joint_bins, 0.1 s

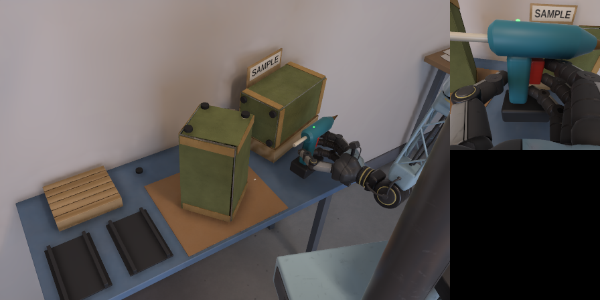R joints 41 66 12 124 113 80 -102, 677 -56 142, 83 55 -5, 55 -83 -3, 56, tips 0 -40 176, 30 39 178, 0 38 178, -30 16 178. Torso joints 572. Base. Camera -243 426 986, 74 -16 -65, -19 -98 3

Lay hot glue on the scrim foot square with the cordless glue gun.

128 118 124 124 103 122 153 68 128 128 128 128 128 128 128 128 128 128 128 128 128 128 128 128
